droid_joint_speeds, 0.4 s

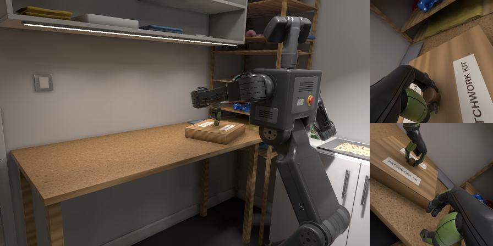R joints -14 35 41 139 62 -89 -7, 332 -359 144, 18 3 -98, 95 25 18, 33, tips 15 23 124, 24 71 126, 7 71 126, -10 40 66, -21 39 60. L joints 76 -2 -87 63 60 -48 21, 555 -162 77, 7 -3 -100, -64 76 -7, 13, tips 14 -34 123, 24 -63 125, 6 -60 124, -10 -43 56, -22 -41 51. Torso joints 465. Base. Camera -585 1087 453, 74 -64 -22, -65 -76 3

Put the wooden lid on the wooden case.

[0.00, 0.00, 0.01, 0.01, 0.00, 0.00, 0.00, 0.66, 0.000, 0.000, 0.000, 0.000, 0.000, 0.000, 0.000, 0.000, 0.000, 0.000, 0.000, 0.000, 0.000, 0.000, 0.000, 0.04, 0.01, 0.02, 0.05, 0.01, -0.05, 0.02, 0.80, -0.007, 0.048, 0.011, 0.004, -0.037, 0.010, -0.001, -0.024, 0.005, 0.000, 0.000, 0.000, 0.000, 0.000, 0.000, 0.000, 0.000, 0.000, 0.000]
